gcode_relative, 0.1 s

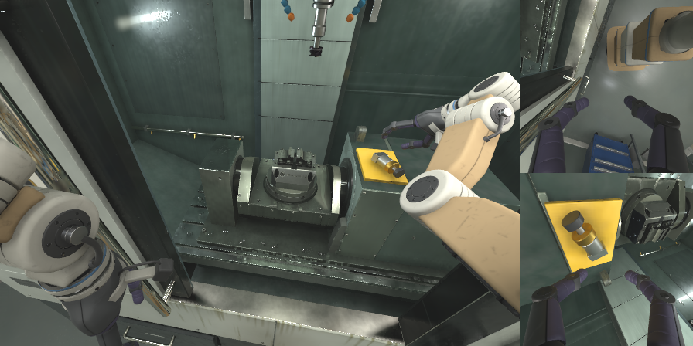R 546 -558 1270, 61 14 -78, 34 84 42, 56, tips 0 -37 146, 0 36 147. L 264 130 1232, 0 0 -100, -100 -2 0, 52, tips 0 35 146, 0 -34 147. Base. Head -15 40. Camera 98 -24 1627, 74 -20 -64, -26 -97 0

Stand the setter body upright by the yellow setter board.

T1 G91 G1 X-0.1 Y0.0 Z0.8 A-3.1 B-0.9 C4.0 S55.8
